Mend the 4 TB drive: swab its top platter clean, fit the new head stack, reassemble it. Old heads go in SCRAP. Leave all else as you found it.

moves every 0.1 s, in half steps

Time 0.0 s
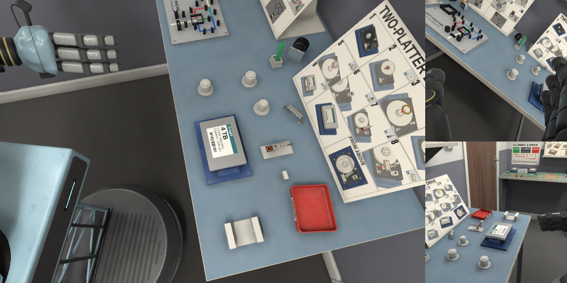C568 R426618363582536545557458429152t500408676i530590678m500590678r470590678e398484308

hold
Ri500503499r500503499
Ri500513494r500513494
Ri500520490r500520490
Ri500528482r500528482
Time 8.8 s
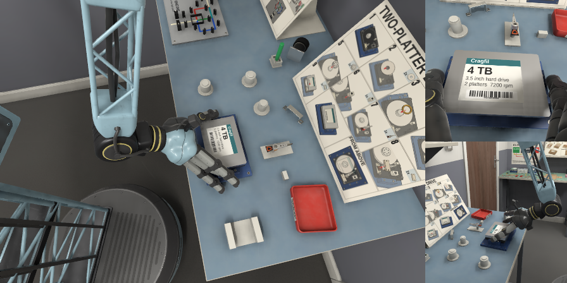C568 R503652309580557518522500402152t500407676i530622659m500590678r470622659e474504325

hold
hold
hold
hold
Rt500501500i500503498m500499500r500503498
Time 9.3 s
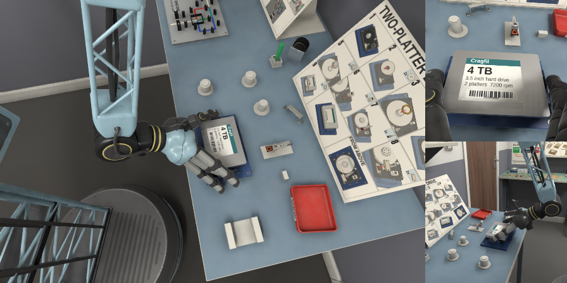C568 R503652309580557518522500402152t500407676i530622659m500590678r470622659e474504325

Rt500505500m500495500
hold
Rt500504500m500496500
Rt500504500m500496500
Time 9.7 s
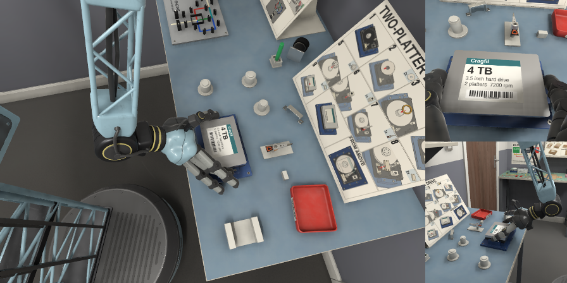C568 R503652309580557518522500402146t500414676i530624657m500583679r470624657e474504325

Rt500504500m500496500
Rm500496500
Rt500501501m500496501
Rt500509503i500495504m500483504r500495504
Rt500518505i500493506m500470505r500493506
Rt500522505i500493506m500467505r500493506
R500496500t500522504i500492506m500466503r500492506
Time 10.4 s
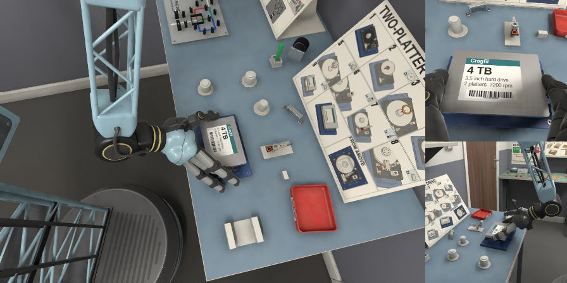C568 R503652309580557518522500402141t500415677i530619662m500580679r470619662e474504325

R500492500t500522504i500492506r500492506
R500484500i500492506r500492506
R499476497i500492505r500492505
R500468496i500492505r500492505
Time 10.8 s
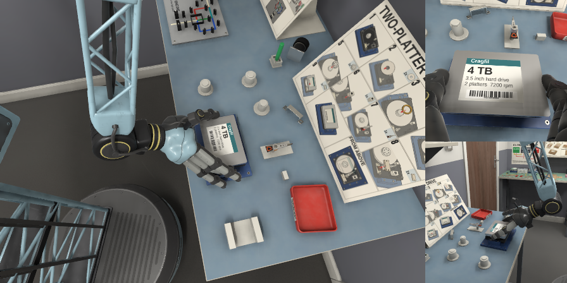C568 R503649309580558518522500402141t500416677i530610669m500580679r470610669e474501324

R502464489i500492505r500492505
R508468460i500492505m500466504r500492505e509476482
R515478430i500493504r500493504e526494474
R520490407498500499500e539516468
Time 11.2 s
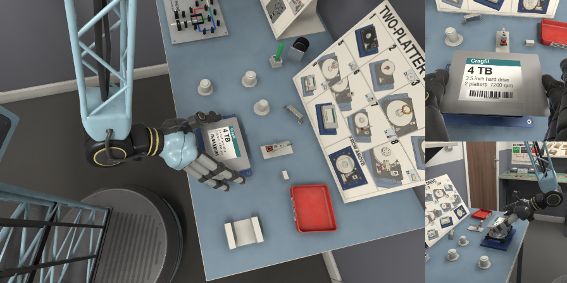C568 R504643301580558518522500402140t500417677i530600674m500580679r470602673e476496320

R523498399e549524462
R521500398498500499500e552528457
R519500397498502499500e552530454
R522500396e550532453
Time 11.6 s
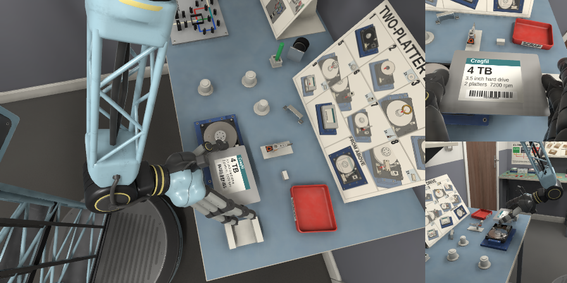C568 R509643280580558517522499402140t500416677i530598675m500580679r470601674e487501311

R522500396498500499500e549532451
R521500398497500498500e549536443
R521500398e546536444
R519514404e544548447
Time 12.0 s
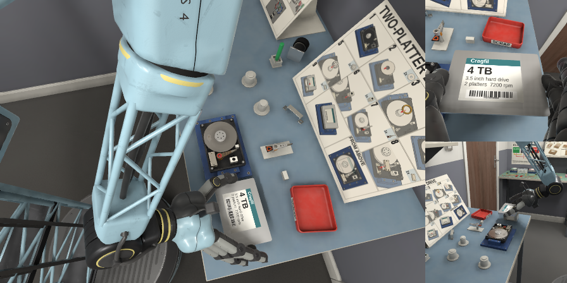C568 R514643258580557516522497402140t500416677i530598675m500580679r470601674e497509300

R518530414498500499500e542558451
R511542444e531560465
R504546474e518556483
R500540493e509544494
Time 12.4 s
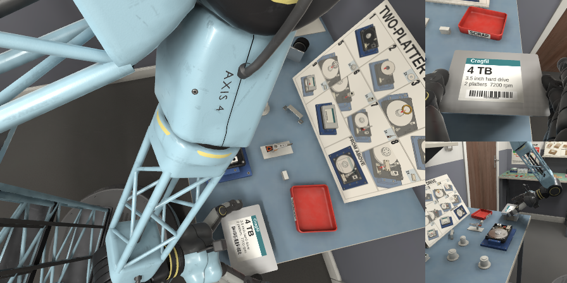C568 R517651246580557516522496403140t500416677i530598675m500580679r470601674e504521292

R500530500e503532499
R500518500
R498512499
hold
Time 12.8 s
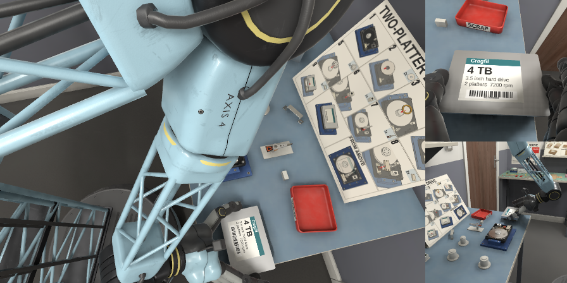C568 R517656245581557516522496403140t500416677i530598675m500580679r470601674e504526292

R500502500
hold
hold
R500500500
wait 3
Rt500514503i500499500m500478503r500498501
Rt500503501i500499500m500495501r500499500
Rt500499500i500501500m500501500r500501500
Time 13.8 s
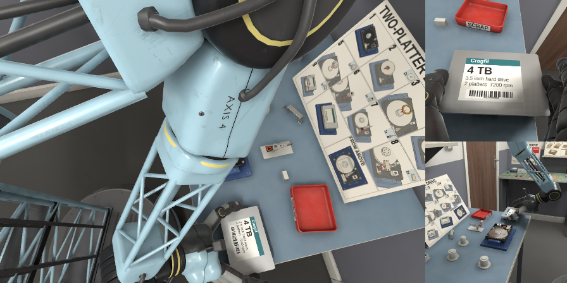C568 R517656245581557516522497402141t500416676i530597675m500580679r470600674e504526291

Ri500501500r500501500
Rt500500501m500500501r500500501
Rt500500501m500500501r500499501
R500492500t500497501m500503501r500498501
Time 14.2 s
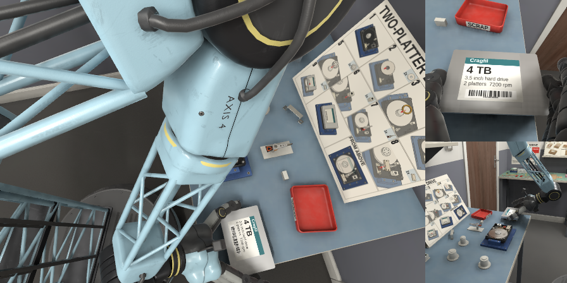C568 R517656245581557516522496403146t500413676i530598675m500582679r470603673e504526291

R500482500t500494500i500511494m500507500r500507495
R500472500t500494499i500518488m500507499r500509494
R500470500t500497499i500518488r500517488
R500478500i500515489r500514490e496476507
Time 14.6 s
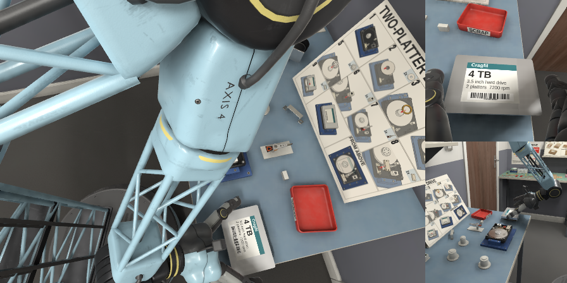C568 R517651246581557516522496403152t500407676i530613666m500589679r470611668e504521291

Ri500510492r500512490
Ri500506494m500501500r500507494
Ri500503497r500503497
R500498500t500502501m500499500
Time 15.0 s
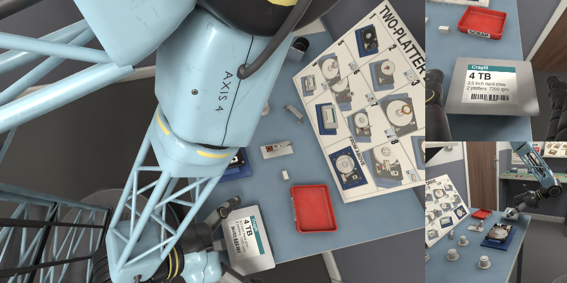C568 R517650246581557516522496403152t500407676i530620661m500591678r470620661e504520292

R496492510t500506500m500495500
R494484522t500509500m500491499
R489474533t500511500m500490500r500504496
R485472543501500503500t500510499m500490499e475452534
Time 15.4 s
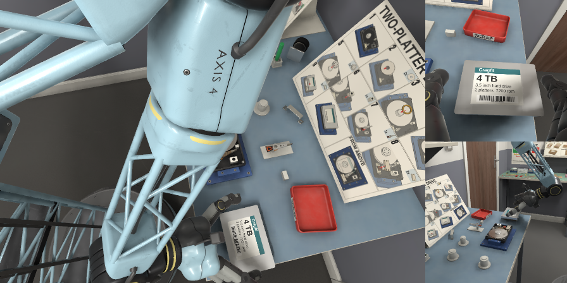C568 R516647250581557516522496403142t500416676i530621660m500581678r470620661e502515294

R483474551t500509500m500490500
R482478555500500504500t500507500m500489500
R481486557500500504500t500506500m500489500
R480492558501500506500t500506500m500489500e466462536
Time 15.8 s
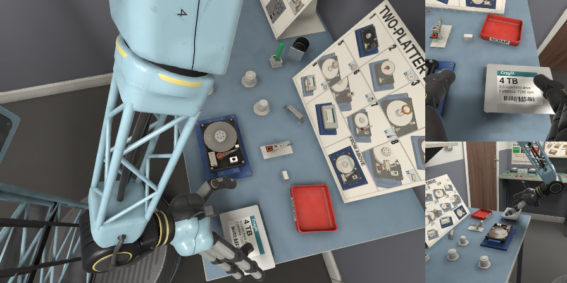C568 R512642261579559516522497402120t500425676i530621660m500568678r470620661e495505301

R480498558500500507500t500507500m500489500e464466536
R482502559500500507500t500508500m500489500
R480504558499500509500t500508499m500488500
R480502558499500509500t500509499m500488500
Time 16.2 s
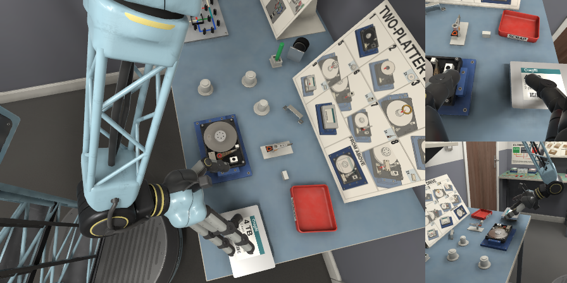C568 R507643273576563516522498402099t500433676i530621660m500555678r470620661e488498308

R479502560500500507500t500509500m500488495e466466528
R479502560500500507500t500509500m500488490e463468529
R481502557500500507500t500509500m500489485e466468524
R484502553500500507500t500510500m500493489e470468519
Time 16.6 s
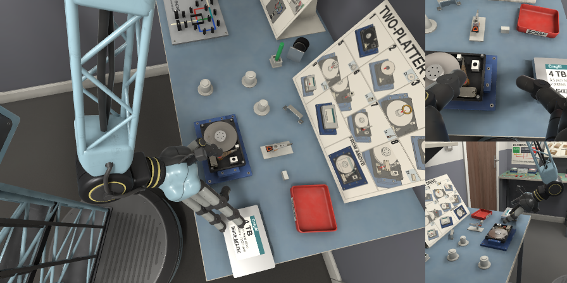C568 R503643286573567515521499402073t500443676i530621660m500538669r470620661e481492313

R485502547500500507500t500509499m500497493e474472515
R489502538t500510494m500498496e481478512
R491500530500500504500t500511489e484484507
R494500522t500511485e487486506
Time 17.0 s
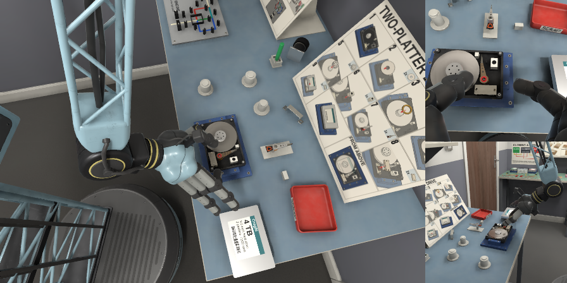C568 R500644294570570515521500402056t500455671i530621660m500534661r470620661e476488316

R494500517501498503500t500510490m500498499e491490504
R494502513501500503500t500507499i500501499m500492497r500503498e493494503
Rt500498501i500504496m500501500r500505495
Rt500499496i500504496m500502500
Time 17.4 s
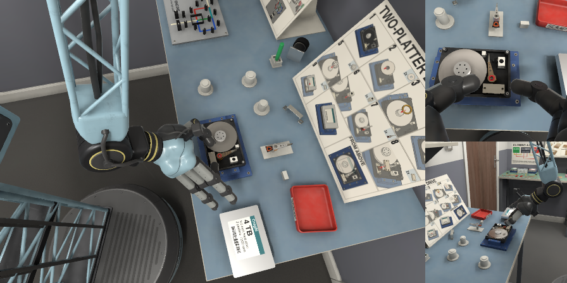C568 R499644297569571515521500402042t500464663i530620661m500530659r470621660e475486317

R500500500t500500498i500504496m500499500r500502498
Rt500500497i500503497m500502501r500502498
R500502500t500500499
R500514500500498500500i500503497
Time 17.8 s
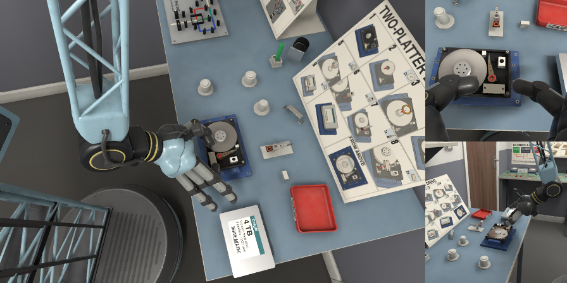C568 R499644297569571515521500402046t500464659i530619662m500533660r470624657e475486317

R500526500t500500499i500503497m500501500
R500532500i500506495
R499528502i500507494
R500522500
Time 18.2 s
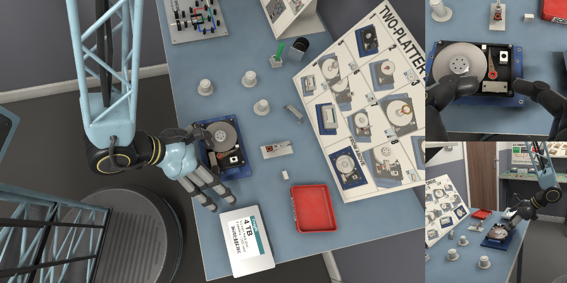C568 R499650297569571516522500402046t500464658i530623659m500534660r470625657e477493318

R500516500e499518509
R498512499
R498508499
hold
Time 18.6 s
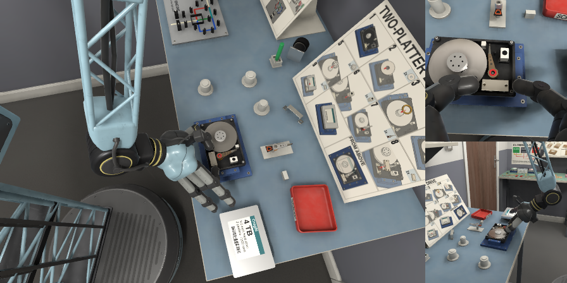C568 R499653297569571516522500402046t500464658i530625657m500534660r470625656e477496319

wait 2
Rm500498500
Rt500504500m500495500
hold
Rm500495500
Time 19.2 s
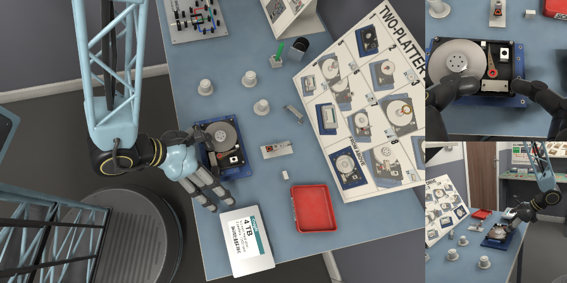C568 R499653297569571516522500402041t500466658i530625657m500530660r470625656e477496319

Rt500504500m500495500
Rt500505500m500495500
Rt500505500m500495500
Rm500495500
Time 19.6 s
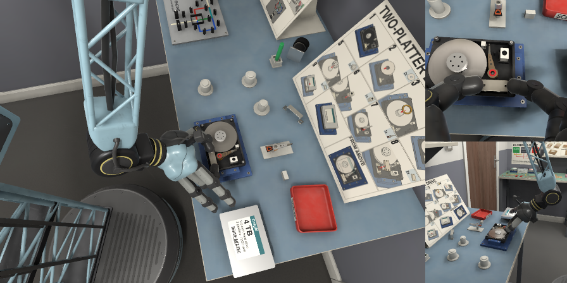C568 R499653297569571516522500402032t500470659i530625657m500525660r470625656e477496319

Rt500501498m500496498r500499501
Rt500507496i500497503m500487494r500496504
Rt500512493i500493506m500479488r500493506
Rt500515493i500491508m500477487r500493506
Rt500516493i500492506m500475487r500492506
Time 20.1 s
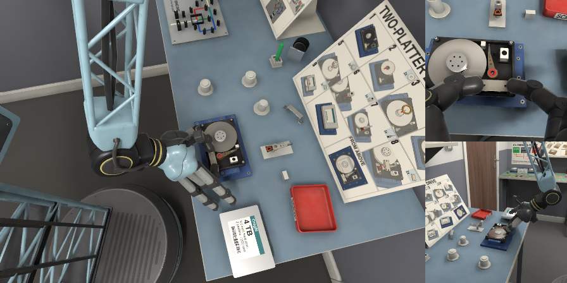C568 R499653297569571516522500402032t500470658i530619662m500525660r470619662e477496319

Ri500492506r500492506
Rt500516492i500493505r500492506
Ri500497502m500475486r500492505
R500498500r500492505
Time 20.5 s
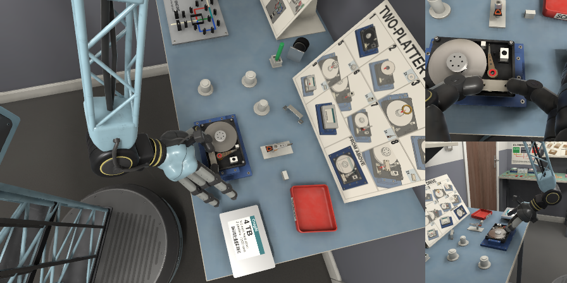C568 R499653297569571516522500402031t500470659i530607671m500525660r470610668e477496319

R500496500r500492505
Rr500492505
R500494500r500492504
hold
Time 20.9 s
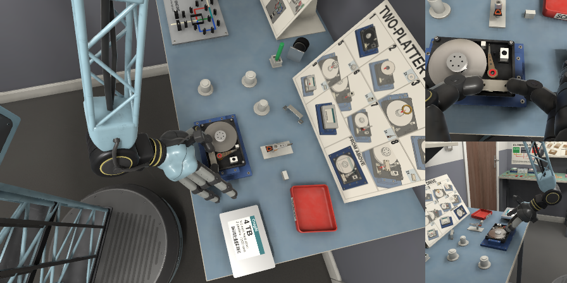C568 R499652297569571516522500402031t500470659i530605672m500525661r470600674e477496319

R498494499
R498496499r500497501
hold
R500496500
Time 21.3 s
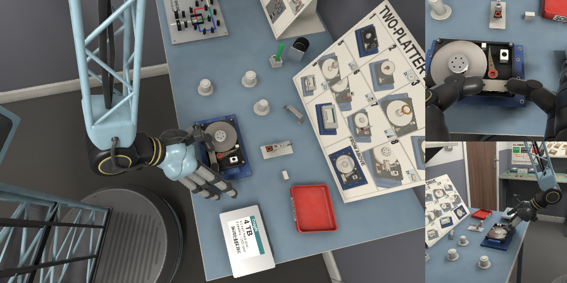C568 R499651297569571516522500402031t500470659i530605672m500525661r470596676e477495319

R500496500
R500494500
R498492499
R500488500
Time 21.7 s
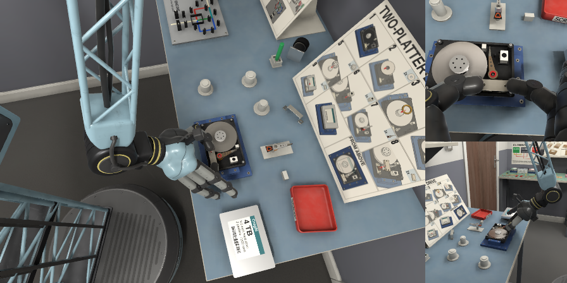C568 R499650297569571516522500402031t500470659i530605672m500525661r470595676e477493318

R500486500
R500486500
hold
R501496498
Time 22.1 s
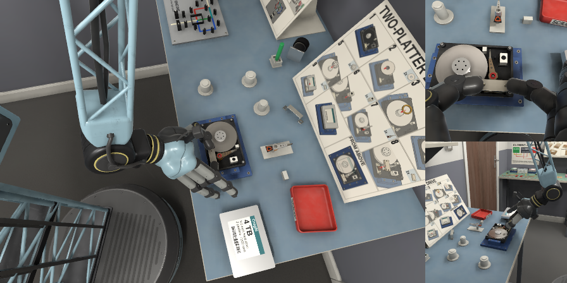C568 R499648297569571516522500402031t500470659i530605672m500525661r470595676e476491318

hold
hold
R506482483t500515492m500476487
R515468460t500513494i500502498m500479489e512470472
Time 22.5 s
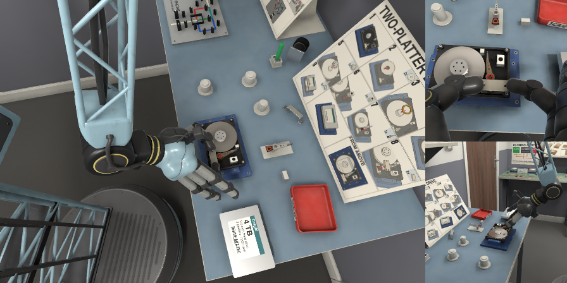C568 R500645295569571516522500402031t500470659i530605672m500525661r470595676e477489317

R527474430t500512494m500481490e532482456
R537490410500498500500t500511495i500503498m500482491e552506443
R541500399t500510495m500484492e565514432
R541500396e563518428
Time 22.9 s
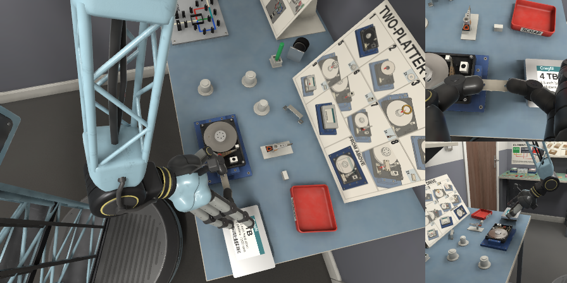C568 R508643276569571516523500403031t500470659i530604673m500525661r470595676e486488305

R538500397t500509496m500485493e560514426
R539500399500498500500e555516423
R540506400m500486493e553518422
R537514405e548528426
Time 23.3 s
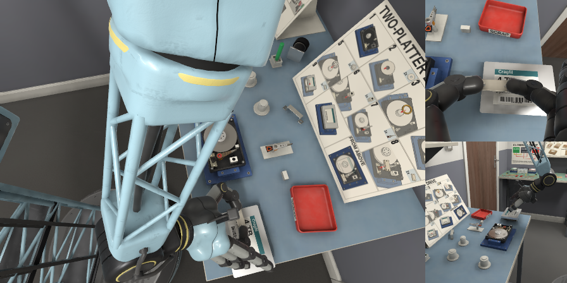C568 R517644255569571517524500403031t500470659i530604673m500525661r470595676e498492289

R527528430t500508496e539542449
R515540460e528550473
R507540485e518548490
R500530496e510534499
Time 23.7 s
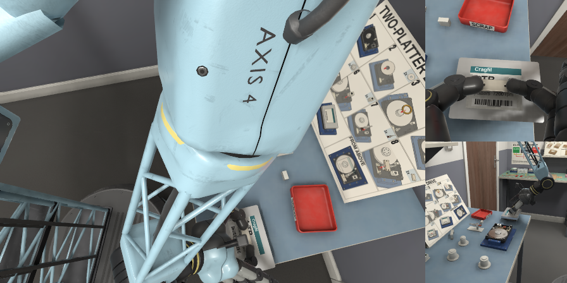C568 R520652248569571517524500403031t500470659i530605673m500525661r470595676e505501282

R498520499
R498512499
R502506501
hold
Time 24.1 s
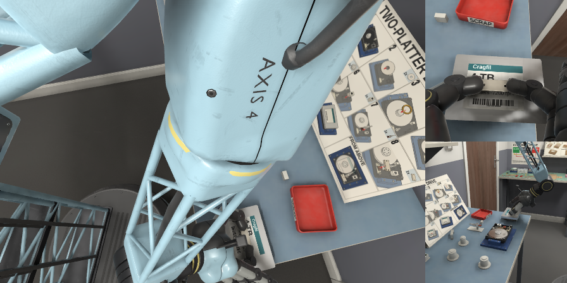C568 R520654247569571517524500403031t500470659i530605673m500525661r470595676e506505282

hold
R500500500501500498500t500506497m500490495
Rt500502499i500501499m500496499
Rt500499500i500501500m500501500
